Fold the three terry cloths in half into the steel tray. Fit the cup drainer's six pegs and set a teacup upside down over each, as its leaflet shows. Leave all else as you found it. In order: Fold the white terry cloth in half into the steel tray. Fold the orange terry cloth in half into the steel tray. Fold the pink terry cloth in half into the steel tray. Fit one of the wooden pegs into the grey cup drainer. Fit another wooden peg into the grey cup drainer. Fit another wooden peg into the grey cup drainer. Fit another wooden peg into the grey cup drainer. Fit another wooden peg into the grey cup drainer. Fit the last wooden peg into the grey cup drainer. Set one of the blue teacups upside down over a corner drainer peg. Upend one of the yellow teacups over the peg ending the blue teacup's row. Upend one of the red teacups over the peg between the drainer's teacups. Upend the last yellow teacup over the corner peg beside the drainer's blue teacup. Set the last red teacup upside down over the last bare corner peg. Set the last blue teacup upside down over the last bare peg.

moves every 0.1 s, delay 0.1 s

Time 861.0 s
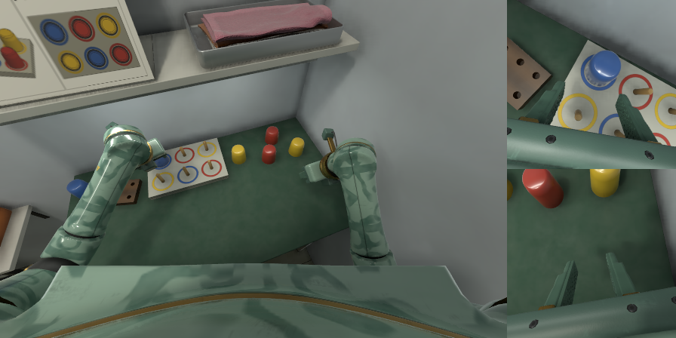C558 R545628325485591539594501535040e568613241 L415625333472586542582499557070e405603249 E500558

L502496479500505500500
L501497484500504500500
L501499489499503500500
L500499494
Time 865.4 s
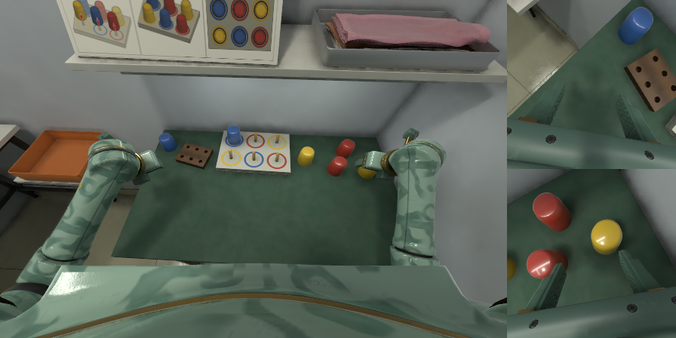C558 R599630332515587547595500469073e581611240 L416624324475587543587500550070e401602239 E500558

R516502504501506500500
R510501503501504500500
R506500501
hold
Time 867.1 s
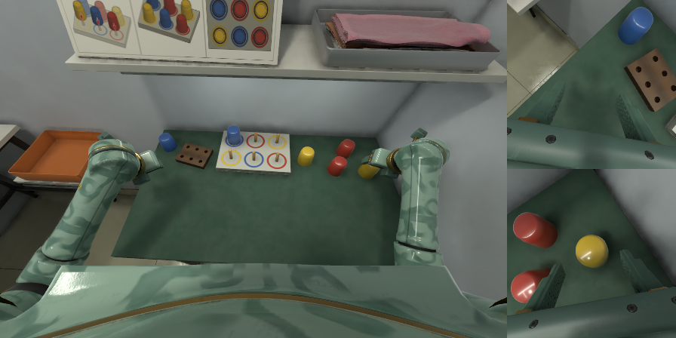C558 R606633335519587546592500461076e584610243 L416624324475587543587500550070e401602239 E500558

R504514509
R504513508
R503512507
R502512506
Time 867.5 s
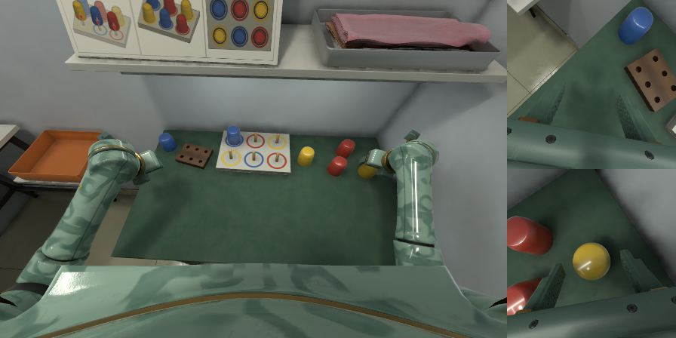C558 R608639339520587546592500461076e585609245 L416624324475587543587500550070e401602239 E500558

R503512506
R503512506
R503509505500500500500
R502506503
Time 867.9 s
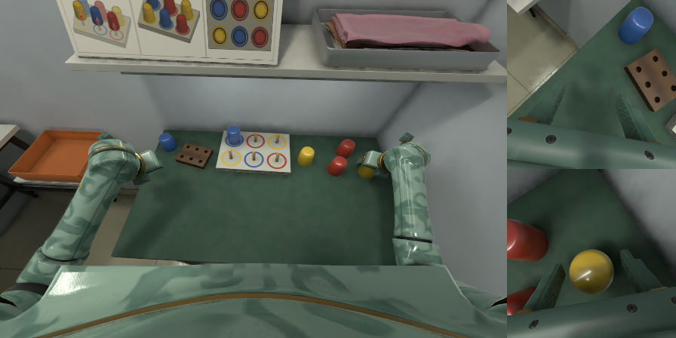C558 R609644342520587546592500461076e586608246 L416624324475587543587500550070e401602239 E500558

R501503501
hold
hold
R499500500500500500495
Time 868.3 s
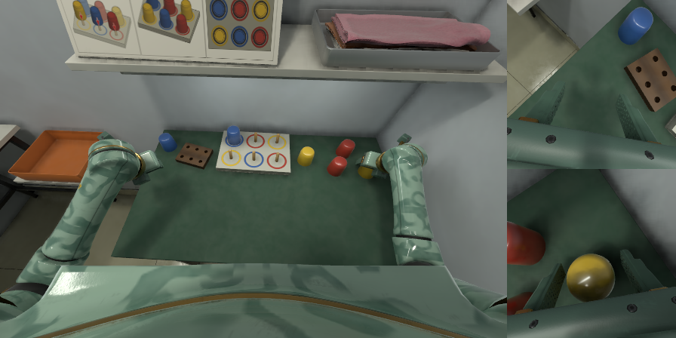C558 R610646343520587546592500461076e586608247 L416624324475587543587500550070e401602239 E500558

hold
R500499500500500500495
hold
R500499500500500500495
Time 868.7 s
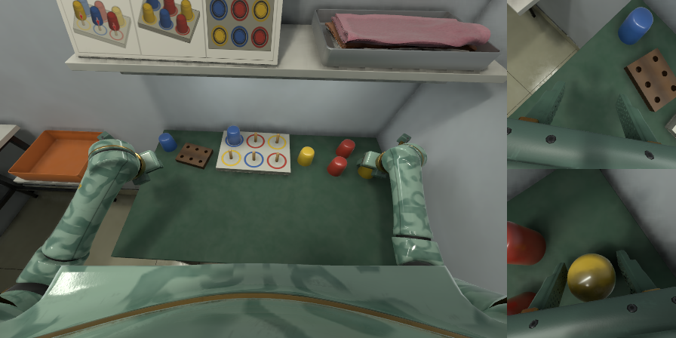C558 R610646343520587546592500461067e586608247 L416624324475587543587500550070e401602239 E500558

hold
R500500500500500500495
hold
R500500499500500500495
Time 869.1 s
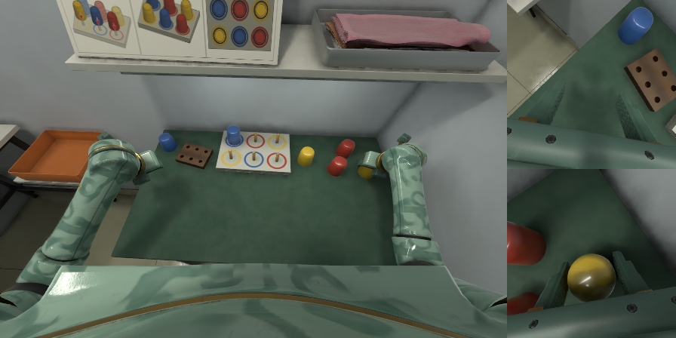C558 R610646343520587546592499461057e586608247 L416624324475587543587500550070e401602239 E500558

hold
R500500499500500500495
hold
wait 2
R500497500
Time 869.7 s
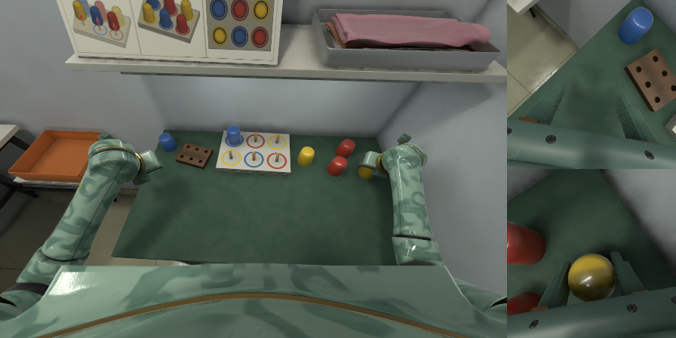C558 R610646343520587546592500461052e586608247 L416624324475587543587500550070e401602239 E500558

R500495500
R500491500
R500489500
R500486500
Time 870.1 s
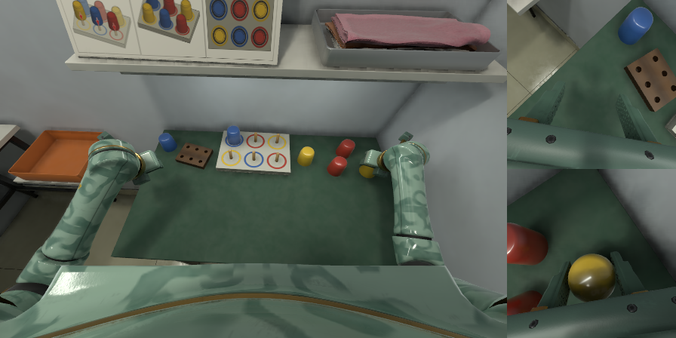C558 R610644343520587546592499461052e586608247 L416624324475587543587500550070e401602239 E500558

R500483500
R499481500
R498479500
R495478501500499500500
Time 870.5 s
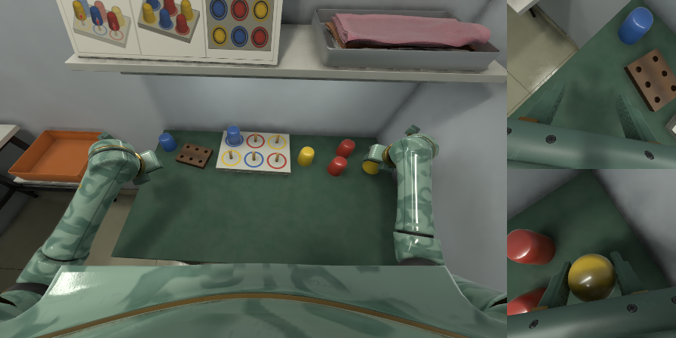C558 R609636343520587546592500461052e586608249 L416624324475587543587500550070e401602239 E500558

R491479503500498500500
R486481505500497501500
R481484507500497501500
R476488509500496500500
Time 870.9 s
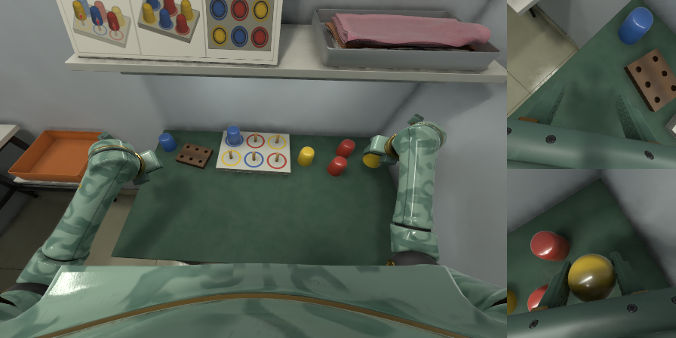C558 R604628345518587547593500465052e584607252 L416624324475587543587500550070e401602239 E500558

R472493511500494500500
R469497512500494500500
R467499512500494500500
R466499512500494500500
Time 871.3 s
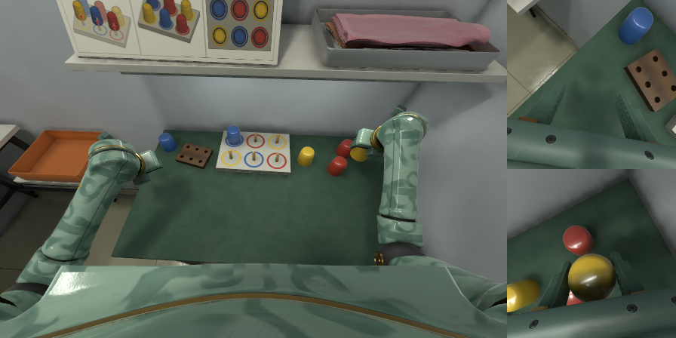C558 R592625349514587548596500472052e579607257 L416624324475587543587500550070e401602239 E500558

R466499512500494500500
R467500512500494500500
R467500513500494501500e491497510
R467500512500494501500e491497510
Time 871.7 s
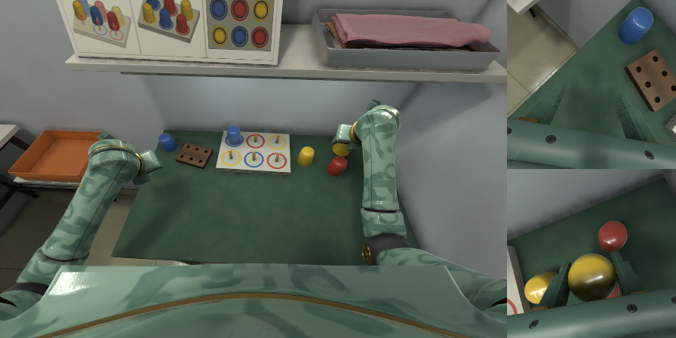C558 R577625355510587549598500481052e573607261 L416624324475587543587500550070e401602239 E500558

R467499512501495500500e489497510
R467499512501495500500
R467499512500494500500
R467500512500494500500
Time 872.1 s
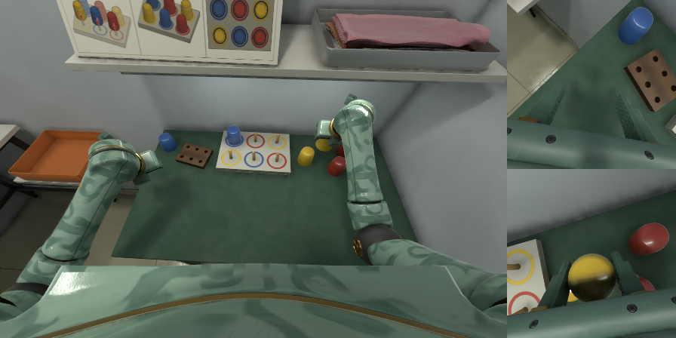C558 R563625361506587550599500489052e568605266 L416624324475587543587500550070e401602239 E500558

R467499512500494501500
R466499512500494501500
R467499512500494500500
R467499512501494500500
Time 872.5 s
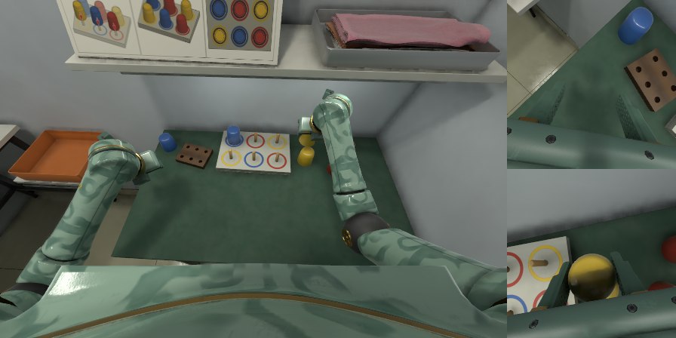C558 R548625366501587550600500498052e562603271 L416624324475587543587500550070e401602239 E500558

R467499512501494500500
R467499512500494500500
R468499512500494500500
R471499510500495501500
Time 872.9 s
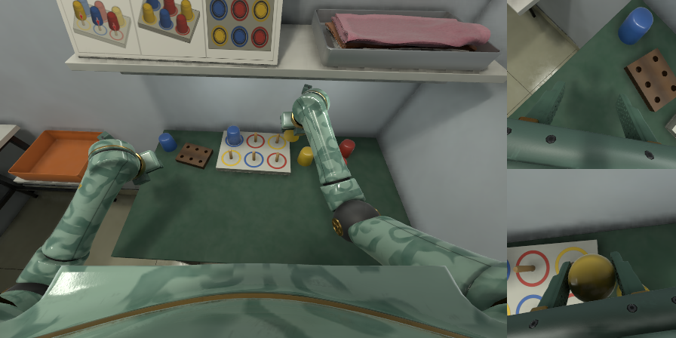C558 R533625371497587550600500507052e556599277 L416624324475587543587500550070e401602239 E500558

R477499508500496501500
R483499505500497500500
R488499504501498500500
R493499502
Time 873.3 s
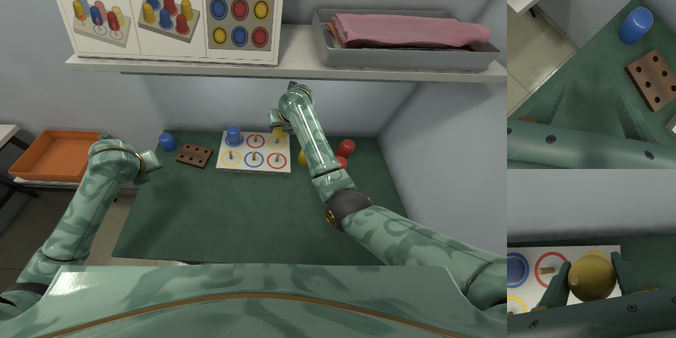C558 R524625375494587549599500512052e552595281 L416624324475587543587500550070e401602239 E500558

hold
hold
hold
R501500499
R500502499
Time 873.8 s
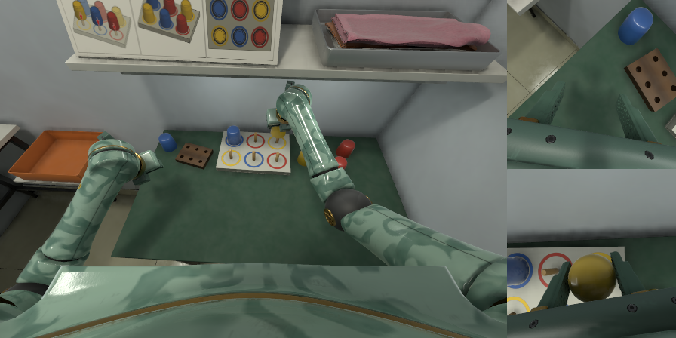C558 R523625375493586550599500513052e551595282 L416624324475587543587500550070e401602239 E500558

R500504499
R501505499
R501505500
R500505500499500500500
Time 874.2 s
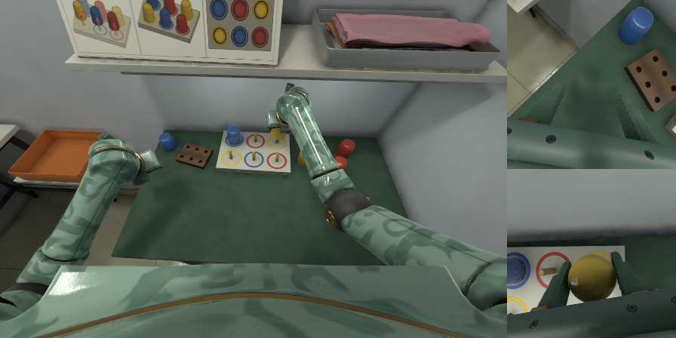C558 R523627375493586550599500513052e552595281 L416624324475587543587500550070e401602239 E500558

R500504499
R500504499
R501505499
R501505499
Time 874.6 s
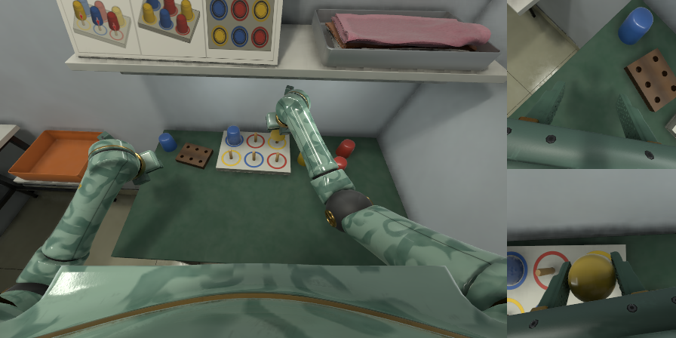C558 R523630375493587549599500513052e552595281 L416624324475587543587500550070e401602239 E500558

R500505500
R500505500
R500504499
R500504499
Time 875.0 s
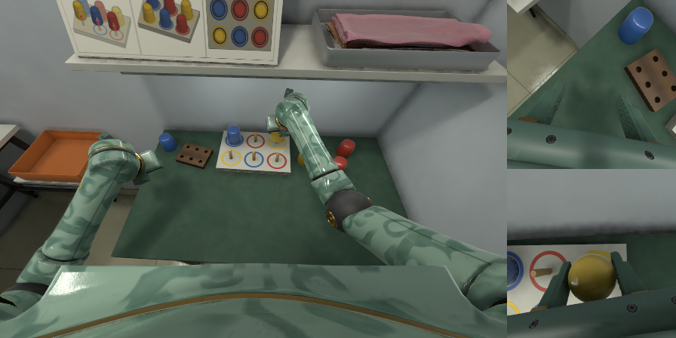C558 R523632375493587549599500513052e552595281 L416624324475587543587500550070e401602239 E500558

R500504500
R500505500
R500505499
R500505499
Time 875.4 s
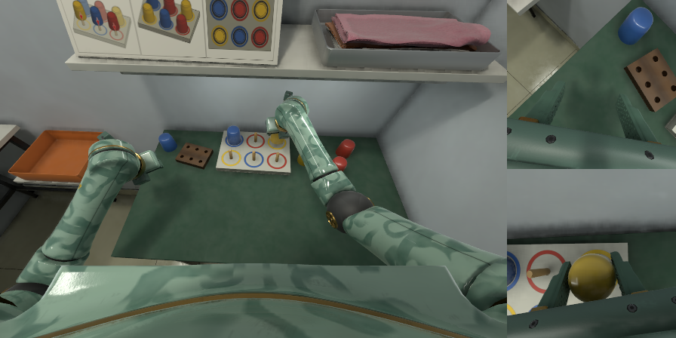C558 R523635375493587549599500513052e553595281 L416624324475587543587500550070e401602239 E500558

R501504500
R501504500
R500504500
R500505499
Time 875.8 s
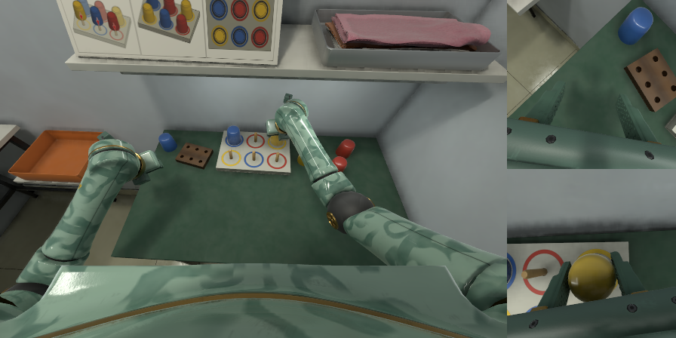C558 R523637375493587549599500513052e553596281 L416624324475587543587500550070e401602239 E500558

R500504499
R500503499
R500502500
Re504500501
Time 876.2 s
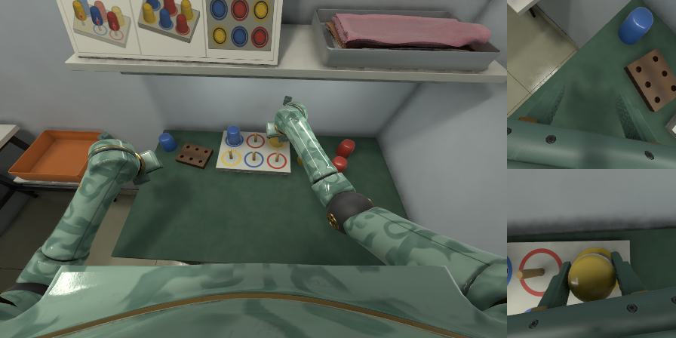C558 R523639375493587549599500513052e553596280 L416624324475587543587500550070e401602239 E500558

R500500500
R500500499
R500501499
hold
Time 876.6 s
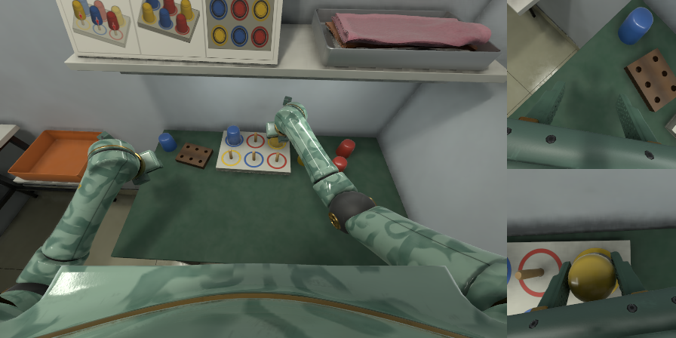C558 R523639375493587549599500513052e554596281 L416624324475587543587500550070e401602239 E500558

hold
R500501500
hold
R500499500
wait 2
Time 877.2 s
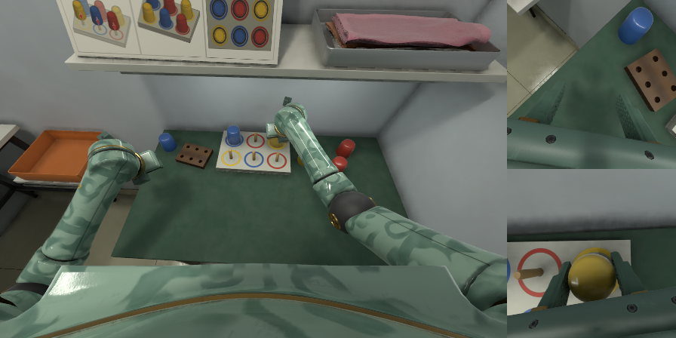C558 R523639375493587549599500513052e554596281 L416624324475587543587500550070e401602239 E500558

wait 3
R500500499500500500518
hold
hold
R500499500
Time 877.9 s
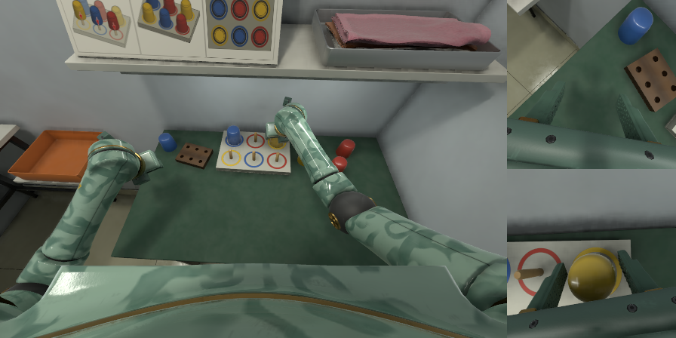C558 R523639375493587549599500513070e554596281 L416624324475587543587500550070e401602239 E500558

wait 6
R501500499
hold
hold
R500499500
R500497498
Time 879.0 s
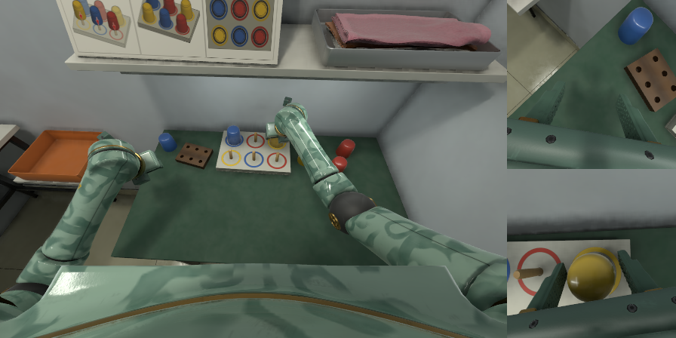C558 R523639375493587549599500513070e554596281 L416624324475587543587500550070e401602239 E500558

R500494496
R500491495
R501489494
R501486492
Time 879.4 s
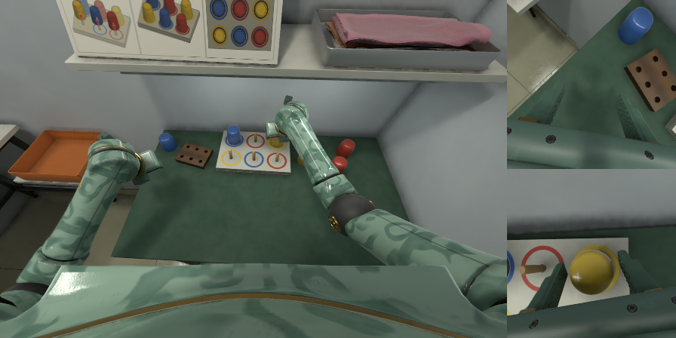C558 R523636373493587549599500513070e554597280 L416624324475587543587500550070e401602239 E500558

R501484490
R503483489
R505485488
R508487487
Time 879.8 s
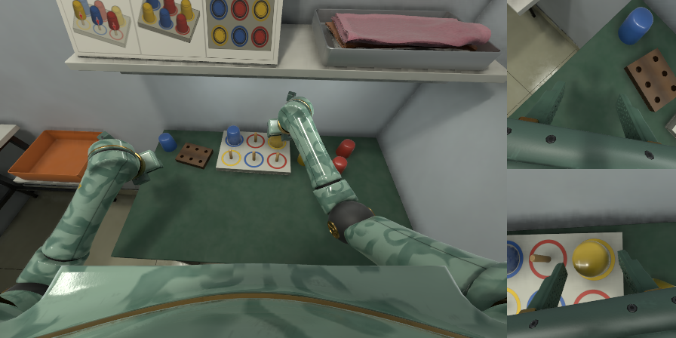C558 R524630369493587549599500513070e554599277 L416624324475587543587500550070e401602239 E500558

R512490485500502500500
R517493483500503500500
R521496481500503499503
R524497479500504499500
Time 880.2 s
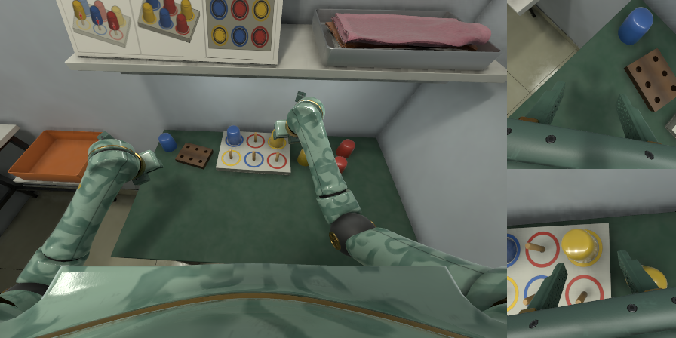C558 R530626362494587550599500510070e555603271 L416624324475587543587500550070e401602239 E500558

R526499479500504500500
R527500479500504500500
R527500479500504500500
R528501481500504499500e513507482
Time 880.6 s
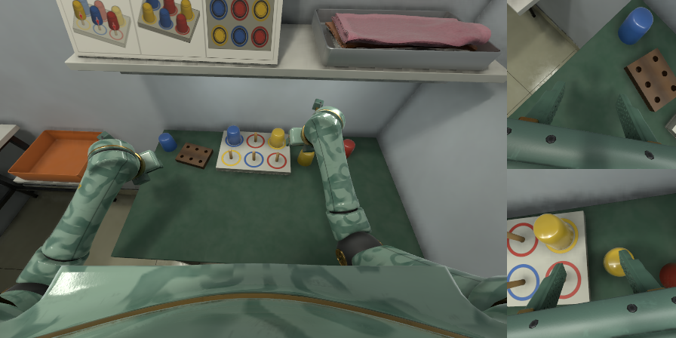C558 R542625353497586550600500504073e558607262 L416624324475587543587500550070e401602239 E500558

R529502483500504499500e515506483
R529503484500504500500e514505484
R530504486500505500503e514504485
R531505487500505500500
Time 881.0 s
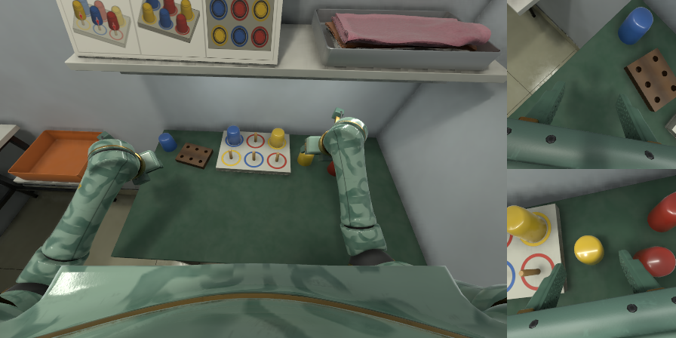C558 R554626346501586551600500498074e564610254 L416624324475587543587500550070e401602239 E500558

R531506488500504500500
R532507489500504500500
R531506489500504500500
R527505490500504500500
